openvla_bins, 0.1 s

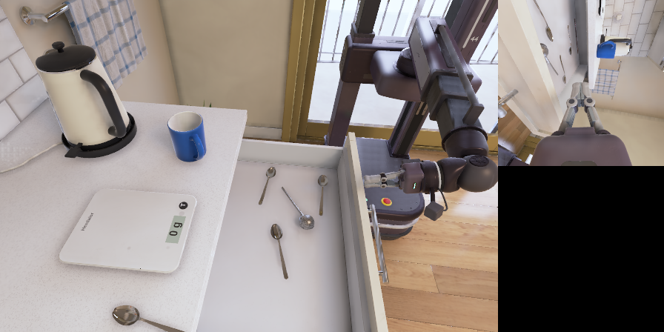R 259 33 647, -95 9 29, -26 -71 -65, 0. Camera 1415, -1 -70 -71

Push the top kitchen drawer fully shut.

138 130 126 128 128 128 2
